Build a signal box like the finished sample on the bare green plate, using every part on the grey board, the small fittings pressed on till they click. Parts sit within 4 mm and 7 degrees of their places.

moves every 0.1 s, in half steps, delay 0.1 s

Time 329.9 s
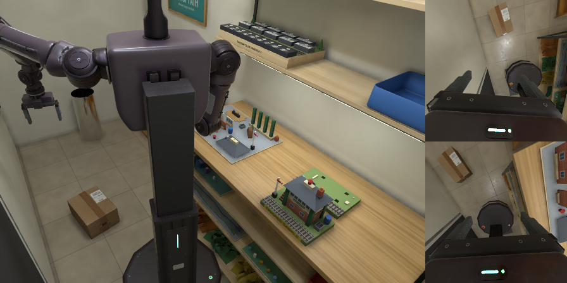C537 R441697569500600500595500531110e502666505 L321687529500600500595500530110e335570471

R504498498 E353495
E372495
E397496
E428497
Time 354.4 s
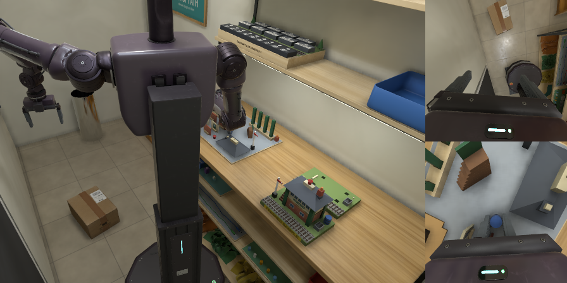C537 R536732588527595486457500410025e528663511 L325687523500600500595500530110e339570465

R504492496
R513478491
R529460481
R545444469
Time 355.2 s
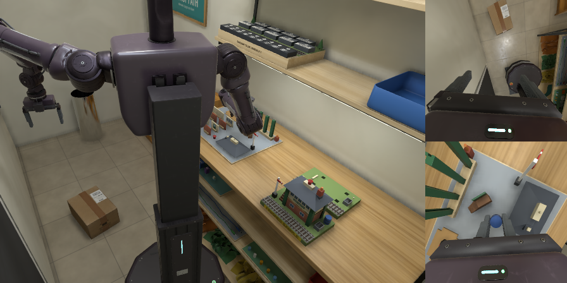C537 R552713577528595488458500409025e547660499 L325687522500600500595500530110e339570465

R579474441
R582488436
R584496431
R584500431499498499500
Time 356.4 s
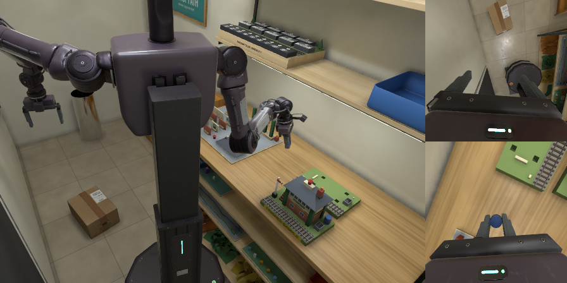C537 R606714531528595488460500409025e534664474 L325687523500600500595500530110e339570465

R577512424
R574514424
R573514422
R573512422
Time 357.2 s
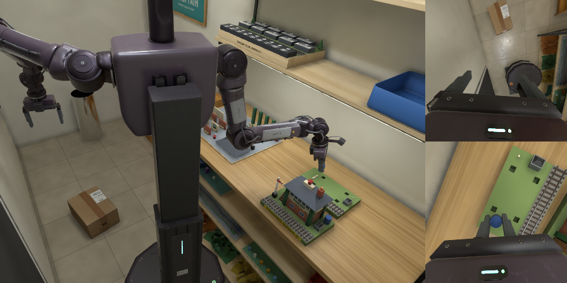C537 R638720497528595487460500409025e536665486 L325687523500600500595500530110e339570466

R571510421
R571512421
R568510424
R561508430
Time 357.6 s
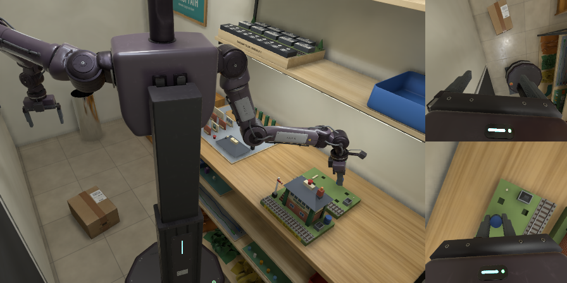C537 R654722479528595488460500409025e549660486 L325687523500600500595500530110e339570466

R549508444
R536508459
R522504474
R513502485
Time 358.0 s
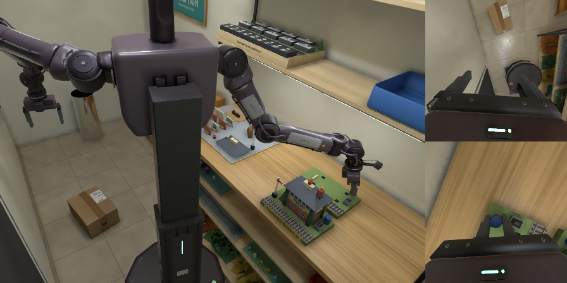C537 R662724470528595488460500409025e559654484 L325687523500600500595500530110e339570466

R506502492
hold
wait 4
R497500497
hold
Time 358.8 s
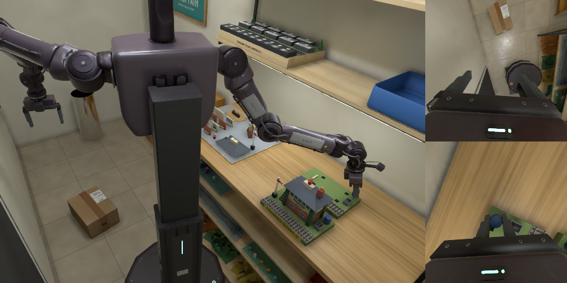C537 R663724469528595487460500409025e559654484 L325687523500600500595500530110e339570466

hold
hold
R501502499
R501506499
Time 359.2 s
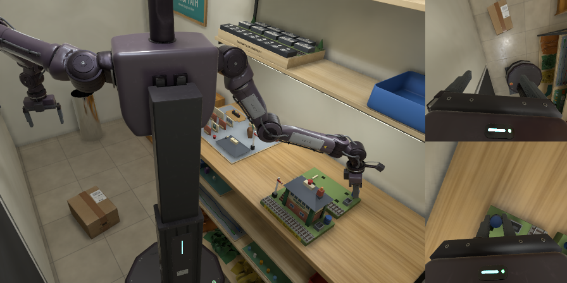C537 R663725469528595488460500409025e560654484 L325687523500600500595500530110e339570466

R501506499
R500504497
R500502497
hold
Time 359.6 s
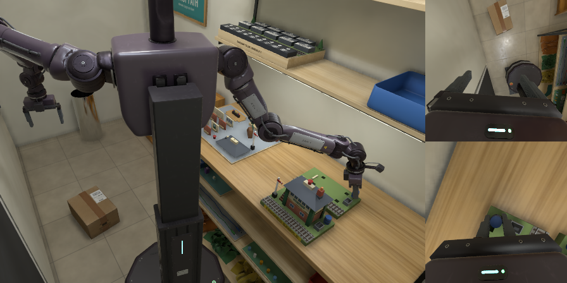C537 R663726469528595487459500409025e560653484 L325687523500600500595500530110e339570466

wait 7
R500502497
R502506496
R500506497
R500504497
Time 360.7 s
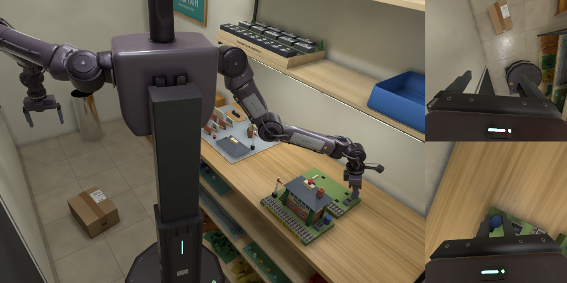C537 R663727468528595487459500409025e560653484 L325687523500600500595500530110e339570466

R501504499
R501506499
R499508499
R499510499
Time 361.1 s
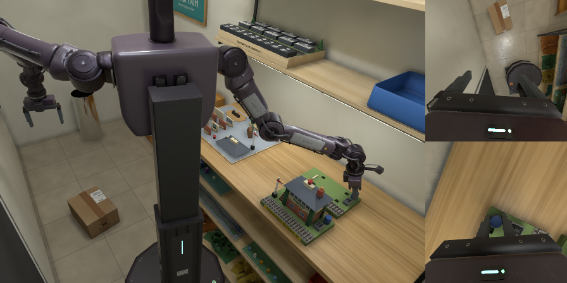C537 R663728468528595487459500409025e561653484 L325687523500600500595500530110e339570466

R499512499
R499520499
R499524499
R499528499
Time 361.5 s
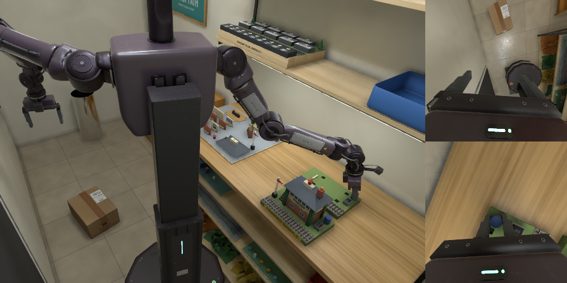C537 R663729468529595487460500409025e562652484 L325687523500600500595500530110e339570466

R499528499
hold
R499520499
R499512499
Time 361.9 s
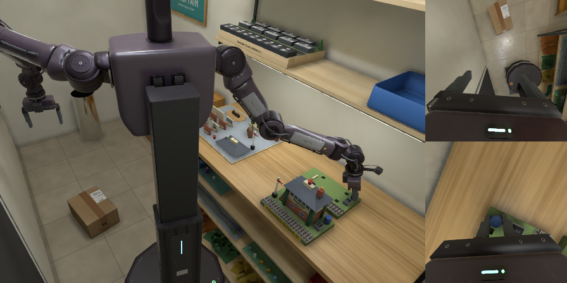C537 R663729468530595487460500409025e562652484 L324688522500600500595500530110e339570466

R499508499
R499504499
hold
hold
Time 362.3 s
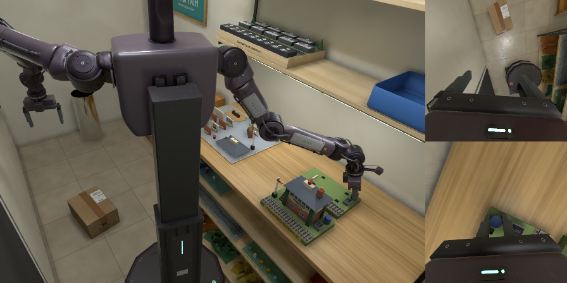C537 R663729468529595487460500409025e561653484 L325687523500600500595500530110e339570466

hold
R500502497501500501507
R500498497
R500496497500500500500
hold
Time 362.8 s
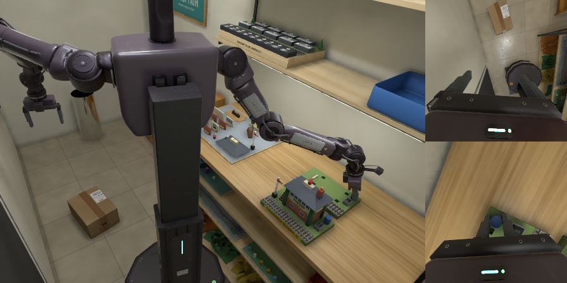C537 R663729468528595488460500409025e561653484 L325687523500600500595500530110e339570466

hold
R501496499499500499507
hold
hold
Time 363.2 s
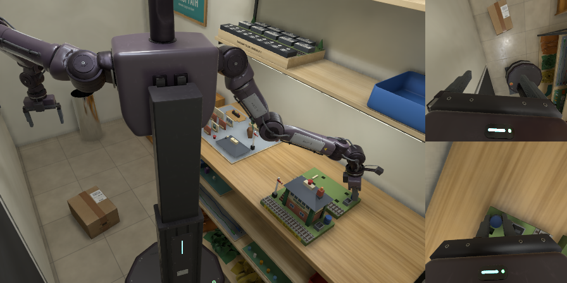C537 R663729468529595487460500409026e561653484 L325687523500600500595500530110e339570466

hold
R500496497500500500511
hold
hold
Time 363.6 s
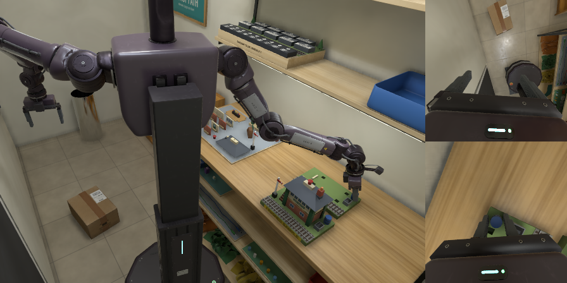C537 R663728468529595487460500409037e561653484 L325687523500600500595500530110e339570466

R499500499
R499492499
R499474499
R499456501
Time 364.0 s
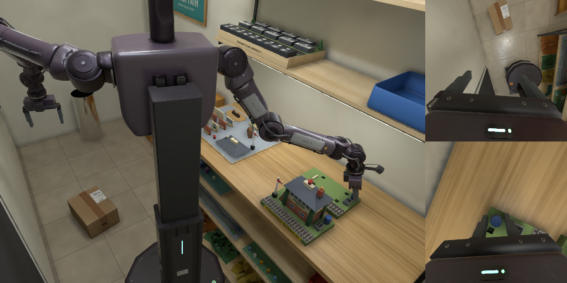C537 R663724468529595487460500409037e560653484 L325687523500600500595500530110e339570466

R494442505
R484442521
R470450544501502501500
R456466565501506504500
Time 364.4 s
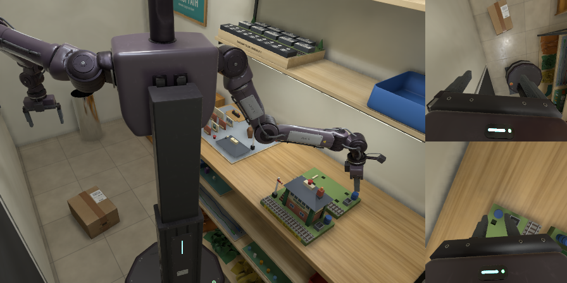C537 R660713474529595487459500409037e554657484 L325687523500600500595500530110e339570466

R444482578504512507500
R440492585507518510500
R440494588507522513500
R438494586507524513500
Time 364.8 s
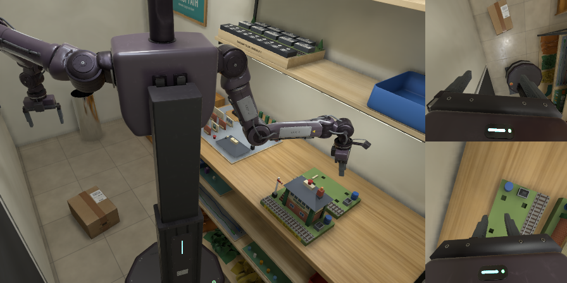C537 R645710495519597488446500416037e548660486 L325687523500600500595500530110e339570466

R437492588509526513500
R438492589509526513500
R438492589509524513500
R440492588509522510500
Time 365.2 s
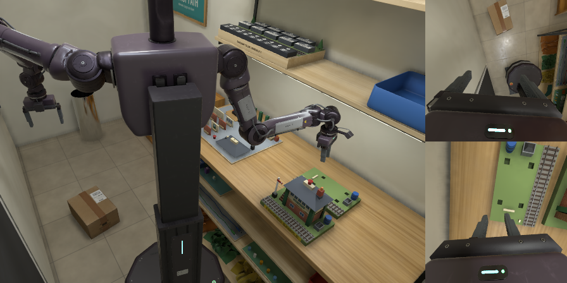C537 R633708512510599491433500426037e546661488 L325687523500600500595500530110e339570466

R440492588508520509500
R441492589508518509500
R441492589508518509500
R441490589508516506500
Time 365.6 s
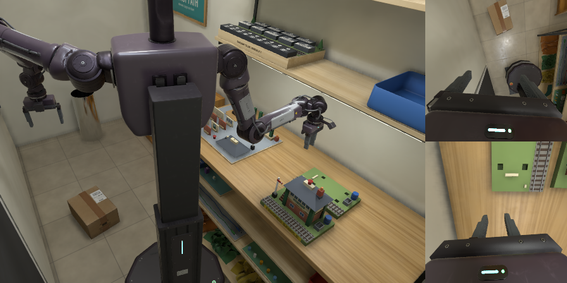C537 R620706533503600496423500436037e544662492 L325687523500600500595500530110e339570466

R442490588507514505500
R442492588506510503500
R445490588503506503500
R445490588503502503500
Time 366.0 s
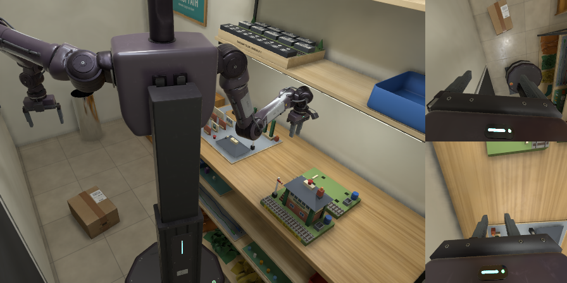C537 R605704555500600499418500443037e543662497 L325687523500600500595500530110e339570465

R445490588
R447492581
R451492574
R461492561
